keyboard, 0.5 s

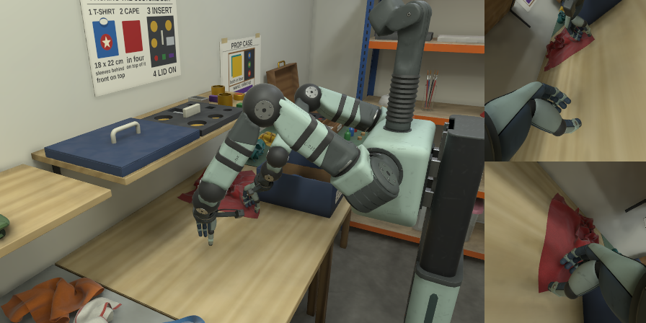R 32 666 1164, 3 100 1, -56 1 83, 38, tips 12 14 104, 18 65 106, 3 65 105, -10 64 103. L -97 617 908, 1 100 0, 21 0 -98, 32, tips 13 -17 104, 18 -62 106, 4 -62 105, -11 -62 103. Base. Camera 693, 0 39 92, 100 0 0

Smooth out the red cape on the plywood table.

R> s2 k1 j1 z2
